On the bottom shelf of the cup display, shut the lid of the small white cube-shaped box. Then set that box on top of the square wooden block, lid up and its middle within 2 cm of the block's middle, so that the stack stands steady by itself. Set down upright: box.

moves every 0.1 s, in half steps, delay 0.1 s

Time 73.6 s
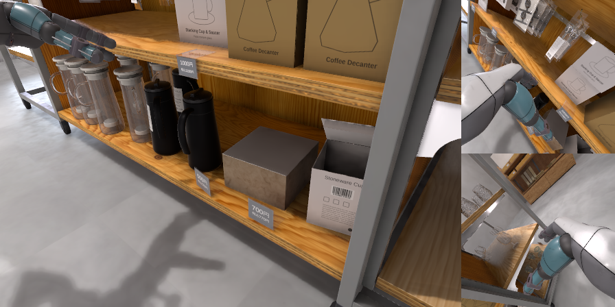C532 R536502245534535587590514459119t521486652i530630654m506630655e400527159 L441526379587547517524490403119t521513652i530370654m506370654e287496350

hold
Lt500502500i500497499m500499500
Lt500510496i500488494m500493496
Lt499519490i500479486m500483489
Lt501523485i500475480m500480486
R500500500 Lt499520484m500481485
L500500500t500512489i500492491m500490491
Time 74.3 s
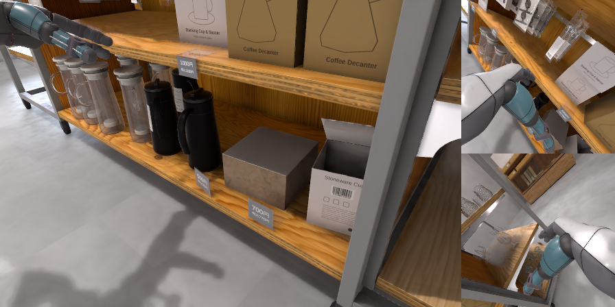C532 R536502245534535587590514459119t521486652i530630654m506630655e400527159 L441526379587547517524490403119t522536639i530347638m506351642e287496350

Lt498506494i500496496m500491492
Lt499502497i500497497
Lt501500498i500499500m500499499
L503506490498498500500t501496502i500505505m500506506
L510516473496496502500t501493507i500509508m500510509
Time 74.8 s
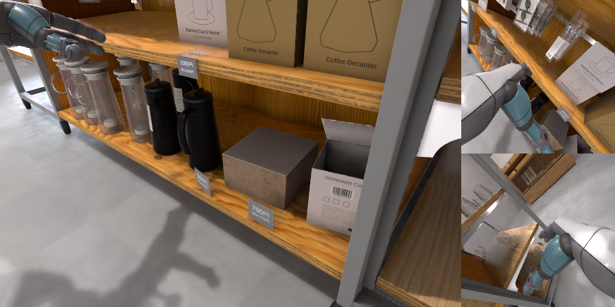C532 R536502245534535587590514459119t521486652i530630654m506630655e400527159 L441526379587547517524490403119t521544630i530341632m506341633e288497350

L519528453494496502500t500490509i500511509m500511509
L526540438492496503500t500489509i500511509m500511509
L535548431492498503500t500489508i500511509
L541552431494502500500t500492506i500505504m500505504
L545554434496506500500t500495503i500505503m500504502
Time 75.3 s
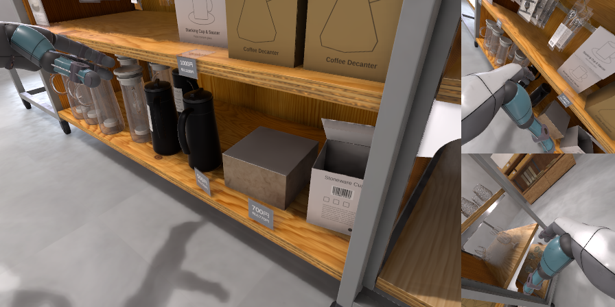C532 R536502245534535587590514459119t521486652i530630654m506630655e400527159 L447535365585550517528485405119t521528644i530357646m506356647e296509338

L550554442498508498500t500497501
L556552450502512496500t500504498i500503501
L559552458504516494500t500499500i500508503m500505502
L562552465508520493500t500501499i500499500m500500501
L566552471510522493500t500497501m500499500
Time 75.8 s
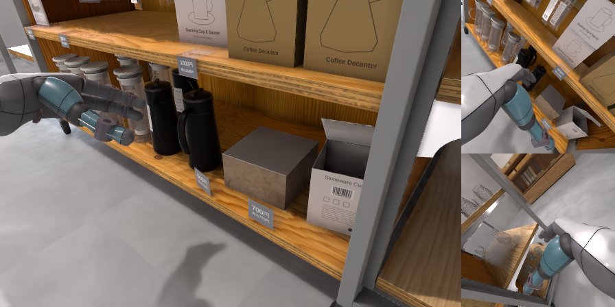C532 R536502245534535587590514459119t521486652i530630654m506630655e400527159 L463551350588546508516487402119t521525645i530364649m506362649e307517333

L571550481511524491500t500494502i500501500m500501500
L571548487513528489500t500500501i500499500m500499500
L562540493513526491500t500501500m500499500
L546530499512522493500
L530518504508516495500
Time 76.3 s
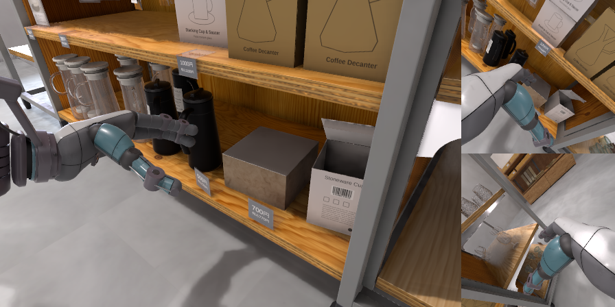C532 R536502245534535587590514459119t521486652i530630654m506630655e400527159 L479561345592539495496497400119t521524646i530360648m506360649e318521339

L518512505506510496500
L508506501502506498500
L502502500
hold
hold
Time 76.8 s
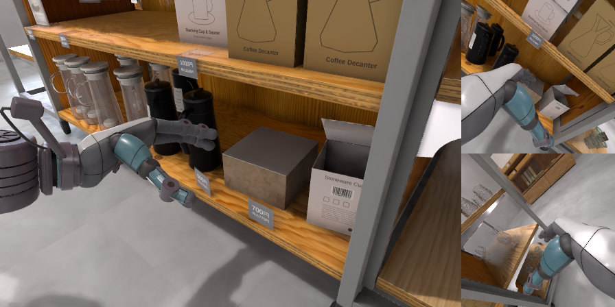C532 R536502245534535587590514459119t521486652i530630654m506630655e400527159 L482563345592537489489500401119t521523646i530360648m506360649e320521341

L519498507502502496500
L539494515503506492500
L560492524505512490500
L574488529507514487500
L589486532507516485500
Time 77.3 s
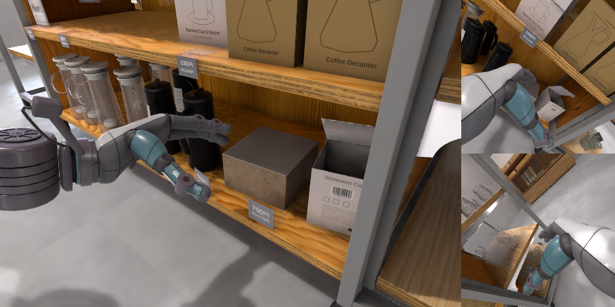C532 R536502245534535587590514459119t521486652i530630654m506630655e400527159 L492562348593532485483503402119t521523646i530360648m506360649e329523345

L597484533507518483500e581508536
L599482535507520485500
L599482535505518488500
L592484527503516490500
L586490520503514492500
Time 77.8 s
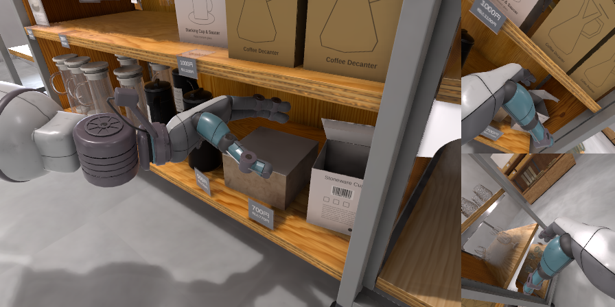C532 R536502245534535587590514459119t521486652i530630654m506630655e400527159 L519556356593520470467512406119t521523646i530360648m506360649e351525352

L575498509502514496500
L564504497500512498500
L543510483500508498500
L524516474
L507524465500502500500e514504493
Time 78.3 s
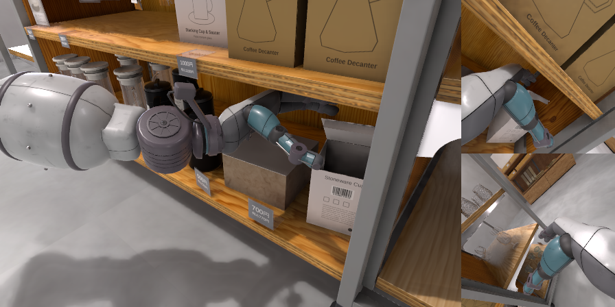C532 R536502245534535587590514459119t521486652i530630654m506630655e400527159 L533557354591517462459514410119t521523646i530360648m506360649e365524354

L497532462e507506489
L489536465e501506488
L488536469e501506488
L488536477e504502494
L491536481e506502496
